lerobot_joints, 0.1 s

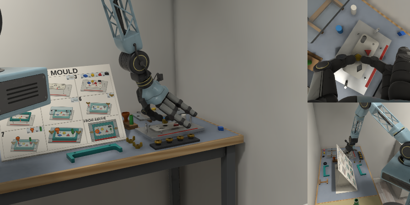R joints 5 52 -3 109 29 -11 66, 800 -131 847, 47 -19 -86, -22 -97 10, 12, tips 0 -20 158, 30 115 165, 0 15 160, -30 115 165. Torso joints 591. Camera -428 -617 1198, 90 39 -21, 39 -92 -5
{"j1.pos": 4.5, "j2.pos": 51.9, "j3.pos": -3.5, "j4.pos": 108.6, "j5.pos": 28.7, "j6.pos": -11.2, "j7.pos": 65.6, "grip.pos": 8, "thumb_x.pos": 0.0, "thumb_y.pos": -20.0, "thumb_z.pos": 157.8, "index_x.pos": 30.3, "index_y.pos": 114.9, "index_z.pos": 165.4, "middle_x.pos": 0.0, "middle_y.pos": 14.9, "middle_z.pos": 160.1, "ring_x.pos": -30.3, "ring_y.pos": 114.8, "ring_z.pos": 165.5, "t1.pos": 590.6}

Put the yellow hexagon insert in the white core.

{"j1.pos": 4.6, "j2.pos": 51.9, "j3.pos": -3.4, "j4.pos": 108.5, "j5.pos": 28.8, "j6.pos": -11.1, "j7.pos": 65.6, "grip.pos": 0, "thumb_x.pos": 0.0, "thumb_y.pos": -18.0, "thumb_z.pos": 156.8, "index_x.pos": 30.3, "index_y.pos": 115.3, "index_z.pos": 164.4, "middle_x.pos": 0.0, "middle_y.pos": 11.0, "middle_z.pos": 158.1, "ring_x.pos": -30.3, "ring_y.pos": 115.2, "ring_z.pos": 164.5, "t1.pos": 590.7}
